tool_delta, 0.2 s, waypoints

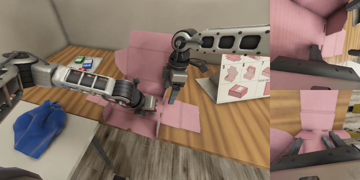R 143 339 325, -4 99 -9, -6 -10 -99, 92. L 77 415 286, 54 81 22, 82 -45 -36, 0. Base. Head 14 45. Camera 432, 0 71 71, 100 0 0

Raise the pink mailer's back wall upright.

R499517517495499490510 L497495510502499500500 B500500500 E502499
